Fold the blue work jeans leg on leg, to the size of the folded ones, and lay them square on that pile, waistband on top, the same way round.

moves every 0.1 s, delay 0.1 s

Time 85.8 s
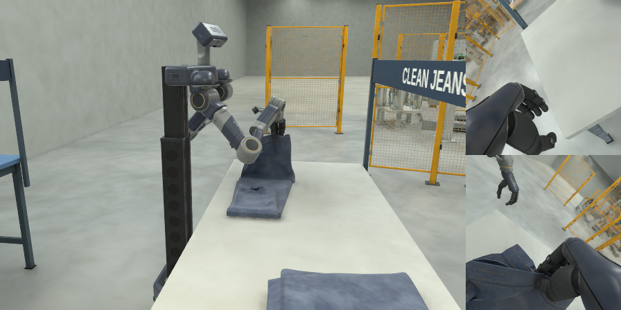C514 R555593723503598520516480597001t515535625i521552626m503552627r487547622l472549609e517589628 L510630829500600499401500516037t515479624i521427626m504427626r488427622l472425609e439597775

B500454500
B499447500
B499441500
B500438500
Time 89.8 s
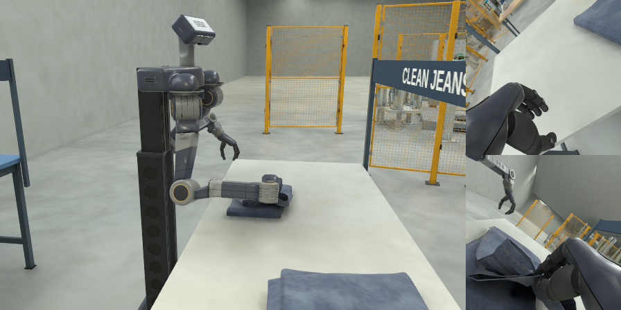C514 R536628609511576564512435575001t515536624i521552626m503552627r487547622l472549609e458613574 L498629757500600500401500516037t515479624i521427626m504427626r488427622l472425609e428597706

hold
hold
R499499499
hold
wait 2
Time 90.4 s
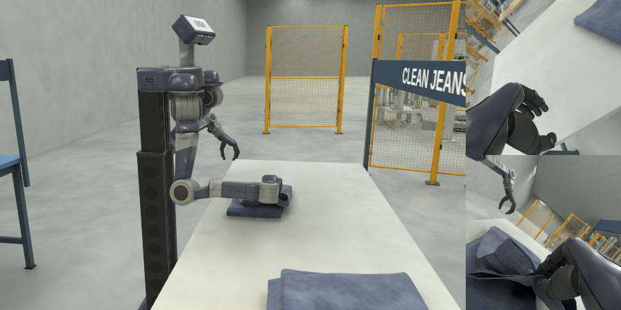C514 R536628609511576564512436576001t515536624i521552626m503552627r487547622l472549609e458613574 L498629757500600500401500516037t515479624i521427626m504427626r488427622l472425609e428597706

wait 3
R499505496
R498511492e500498493
R498513490e500498493
R498513491499500501500
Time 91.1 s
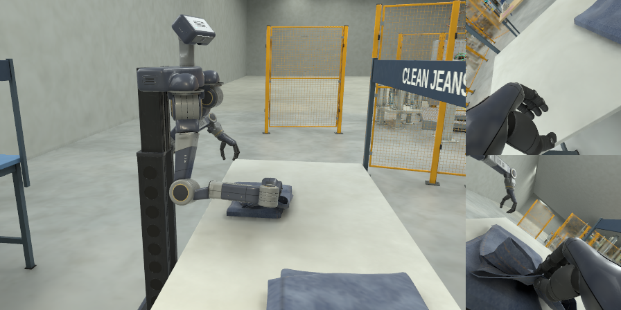C514 R536632607511576564512436576001t515536624i521552626m503552627r487547622l472549609e458612572 L498629757500600500401500516037t515479624i521427626m504427626r488427622l472425609e428597706

R498513493498499501500
R498513494497499500500
R498508496497500500500
hold
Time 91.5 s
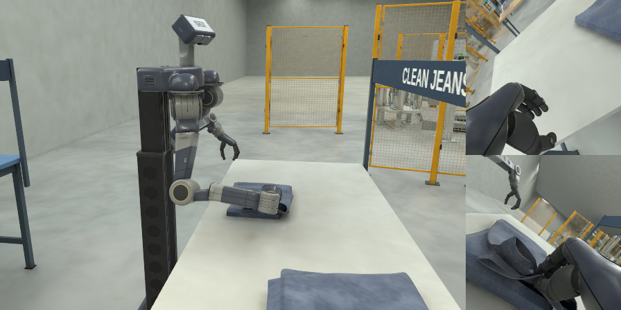C514 R535638604509579561512438578001t515536624i521552626m503552627r487547622l472549609e458612571 L498629757500600500401500516037t515479624i521427626m504427626r488427622l472425609e428597706

hold
hold
R499500498499500500500t506542477i497474487m503485491r500501500l500501500
R499500498497500501500t503524489i499490495m502497496r500509501l498508501
R499499498497500501500t501497499i500511500m502514499r499520501l498519501
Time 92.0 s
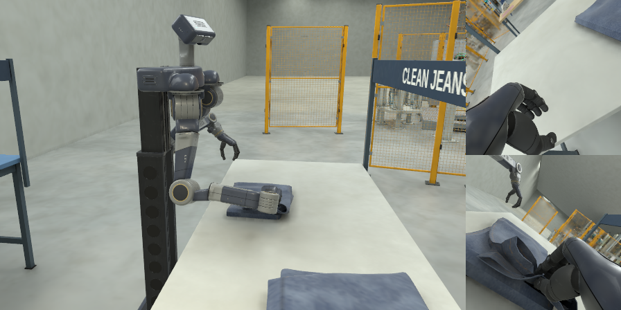C514 R535638604509580559513440579001t515537624i521553626m501552627r487549622l472551610e458612571 L498629757500600500401500516037t515479624i521427626m504427626r488427622l472425609e428597706

R499499498497500500500t500482500i500521499m502518499r500523501l500525500
R499499498497500500500t500479500i499520499m501520498r501515500
R499499498497500500500t500482500i499516499m501513499r501510499
R499499498496501500500t500494500i500506500m501506500r500506499l501504499
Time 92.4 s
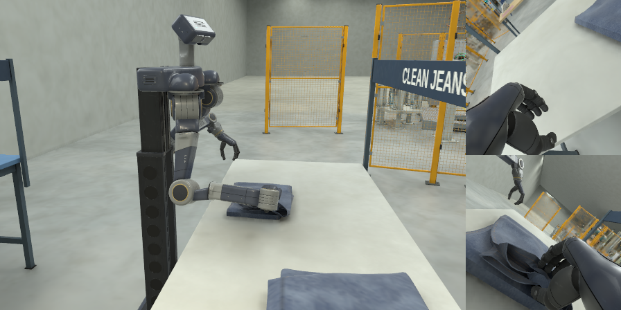C514 R535638603509583555513444582041t515518624i521575625m504574625r488572622l472575610e458612571 L498629757500600500401500516037t515479624i521427626m504427626r488427622l472425609e428597706

R499500499496501501500t500500501i500501500r500504499
R499500499497500501500i500499500
R499499499497500500500t500502500i500499500
R499499498497500500500
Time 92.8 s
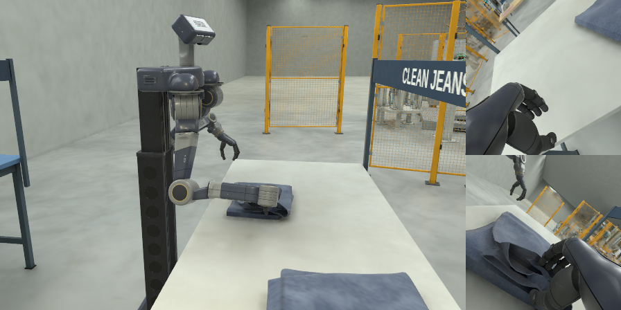C514 R535638602508586551514449585043t515518625i521576625m505575625r488575621l472577609e458612572 L498629757500600500401500516037t515479624i521427626m504427626r488427622l472425609e428597706

R499500498497500501500
R499499499497500501500
R500499499497500500500
hold
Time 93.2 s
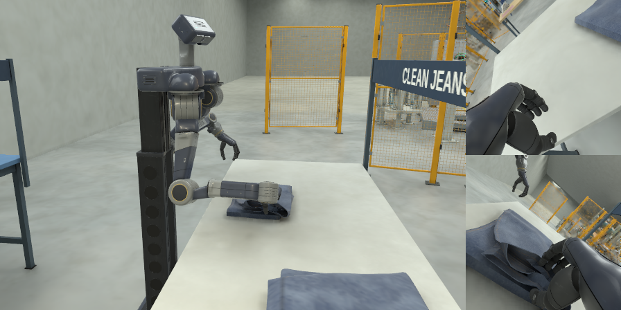C514 R535638601508588547515453587042t515519624i521575625m505575625r488575621l472577609e458612571 L498629757500600500401500516037t515479624i521427626m504427626r488427622l472425609e428597706

R499500500
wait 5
R500500500
hold
hold
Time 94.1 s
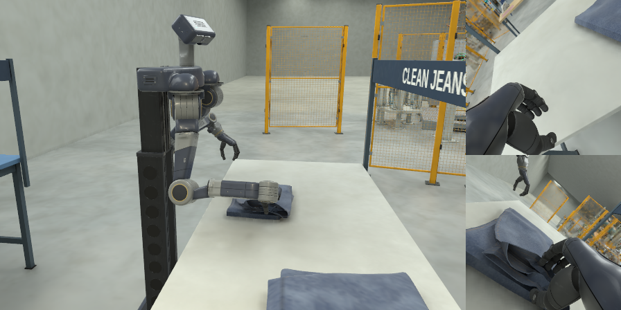C514 R535638601508588546514453587042t515519624i521575625m505575625r488575621l472577609e458612571 L498629757500600500401500516037t515479624i521427626m504427626r488427622l472425609e428597706

hold
R498500494497500501500
R497501487494500501500
R496501484494499501500
R496501484495499501500
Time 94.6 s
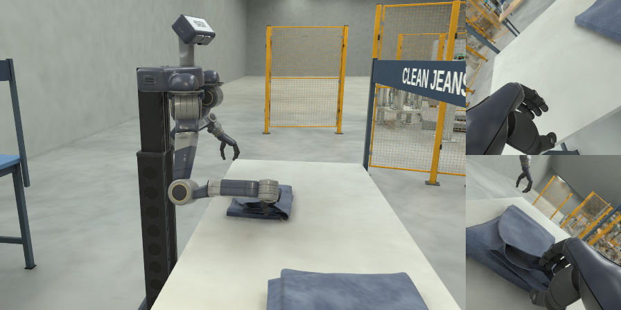C514 R534638596506591541515459590042t515519624i521575625m505575625r488575621l472577609e458611569 L498629757500600500401500516037t515479624i521427626m504427626r488427622l472425609e428597706

R496501484497500500500
R495501483
R494501482501500500500
R494501482502500500500e497497491
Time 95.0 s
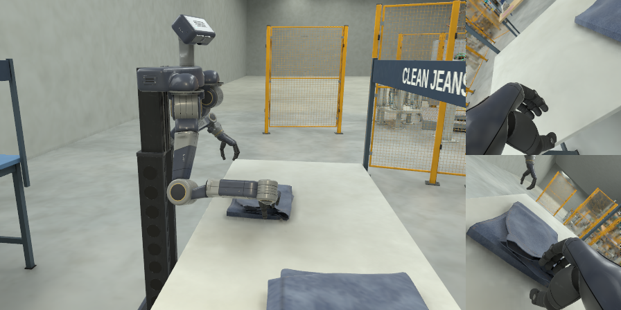C514 R532639589506592539515461591042t515519624i521575625m505575625r488575621l472577609e457611567 L498629757500600500401500516037t515479624i521427626m504427626r488427622l472425609e428597706

R494500485504500499500
R494498488505500499500
R493496490505500499500
R493496492506500499500
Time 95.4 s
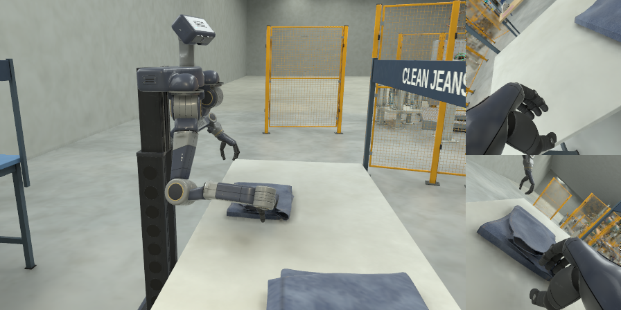C514 R529638583508589545514454588042t515519624i521575625m505575625r488575621l472577609e456610565 L498629757500600500401500516037t515479624i521427626m504427626r488427622l472425609e428597706

R493497492506500499500
R494496492506500499500
R496498495
hold
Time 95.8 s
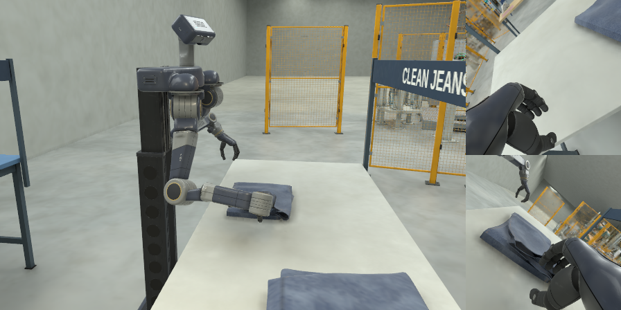C514 R527637581509585552513447584042t515519624i521575625m505575625r488575621l472577609e455610564 L498629757500600500401500516037t515479624i521427626m504427626r488427622l472425609e428597706

hold
hold
R499499503503500500500t500491500i500508500m499508500r500509500l500509500
R498499505506500500500t500485500i500515500m499515500r500515500l500515499e498499498
R498500506507500499500e497498496
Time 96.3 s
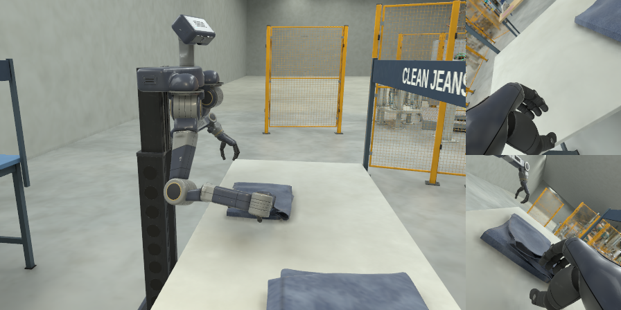C514 R527637582509583555513445582050t515514624i521580626m504580625r488580622l472583609e455610564 L498629757500600500401500516037t515479624i521427626m504427626r488427622l472425609e428597706

R498500506506500499500t500492500e498499498
R498500506506500499500
R498500506507500499500
R499500507507500499500
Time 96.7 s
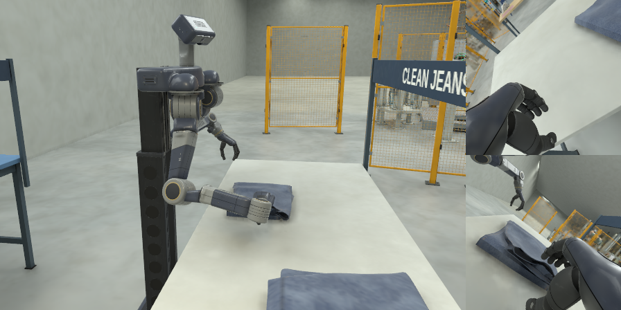C514 R526636584510577563513437576072t515503624i521590625m504590625r488590621l472592608e454610565 L498629757500600500401500516037t515479624i521427626m504427626r488427622l472425609e428597706

R499500507506500499500
R498501509506500500500
R499502512506500500500
R499503515507500499500
